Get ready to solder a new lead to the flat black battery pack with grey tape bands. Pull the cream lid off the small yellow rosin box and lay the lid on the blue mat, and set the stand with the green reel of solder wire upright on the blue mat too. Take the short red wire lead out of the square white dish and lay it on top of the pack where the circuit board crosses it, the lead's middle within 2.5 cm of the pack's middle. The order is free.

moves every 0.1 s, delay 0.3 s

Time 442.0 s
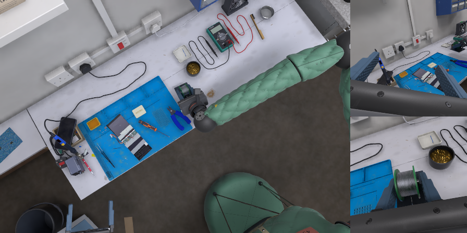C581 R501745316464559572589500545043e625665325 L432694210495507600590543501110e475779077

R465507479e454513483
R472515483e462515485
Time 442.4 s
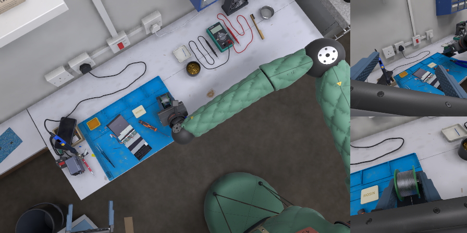C581 R482746305465559573590500544043e605668318 L432694210495507600590543501110e475779077

R501517499
R502509500
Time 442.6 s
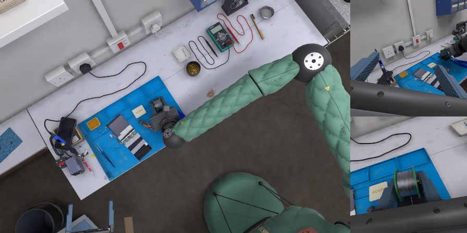C581 R476750302465559573590500543043e600671316 L432694210495507600590543501110e475779077

hold
R501499499
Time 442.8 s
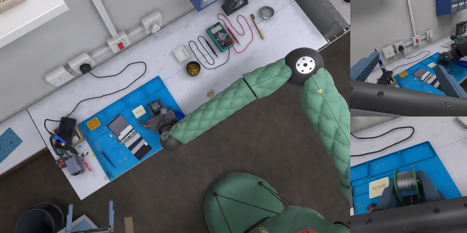C581 R475755302465559573590500544043e599674316 L432694210495507600590543501110e475779077

hold
hold
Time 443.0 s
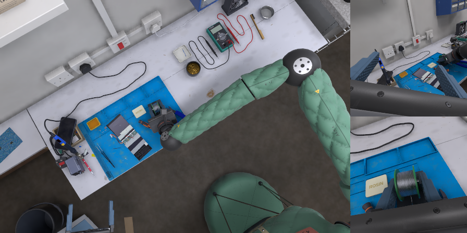C581 R476757302465559573590500544043e598675316 L432694210495507600590543501110e476779077

R501498500
hold
hold
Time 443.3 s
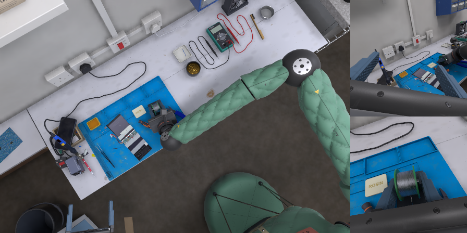C581 R476757302465559572590500544043e598675316 L432694210495507600590543501110e476779077

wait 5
R501498499500500500529
R501498500
hold
hold
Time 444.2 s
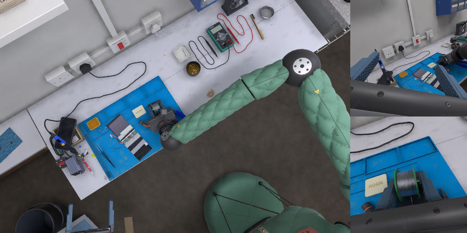C581 R476757302465559572590500544049e598675316 L432694210495507600590543501110e475779077

hold
R503492496
